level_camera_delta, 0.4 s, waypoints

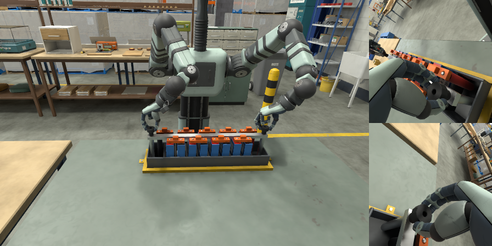R -123 408 719, -1 100 -1, -94 0 35, 24, tips 13 20 105, 21 58 106, 5 57 105, -8 36 47. L 332 410 741, 0 100 -2, 94 0 -34, 24, tips 13 -21 104, 21 -57 105, 5 -58 105, -9 -36 47. Base. Camera 572, 1 47 88, 100 -2 0

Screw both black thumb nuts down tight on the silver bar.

R503499498499596499485t506521494i498487496m500491497r500499501 L501499501501597499486t502482494i498511497m500509496r500500500 B500500500
